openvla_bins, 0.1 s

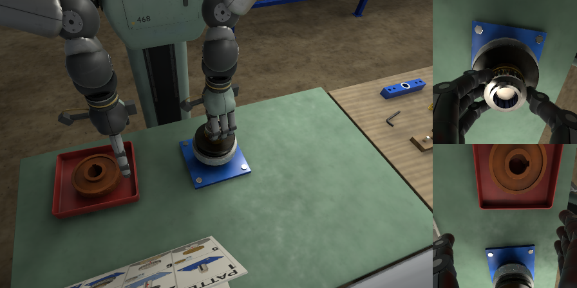R -233 3 663, -4 60 80, -33 -76 56, 126, tips 0 -80 143, 23 78 144, 0 78 144, -23 78 145. L -2 -48 743, -4 60 80, -41 -74 54, 48, tips 0 34 145, 23 -24 146, 0 -32 147, -23 -23 146. Base. Camera 716, 4 -60 -80

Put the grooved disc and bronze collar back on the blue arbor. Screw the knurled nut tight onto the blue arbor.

128 128 128 128 128 128 255 128 128 128 128 128 128 128 128 128 128 128 128 128 128 128 129 125 124 67 128 137 131 128 123 130 128 123 129 128 124 129 128 128 128
